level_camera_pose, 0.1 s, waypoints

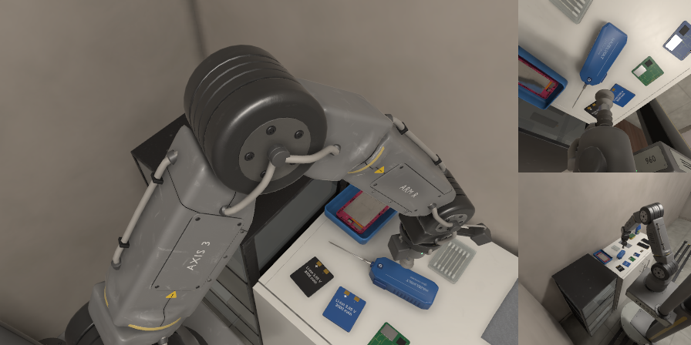R 222 685 315, 1 100 0, 18 0 -98, 40. Base. Camera 1611, -5 79 61, 100 6 0
R556671329501600500518500402040 B500500500

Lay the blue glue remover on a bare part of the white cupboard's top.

R549661326499600500518500402040
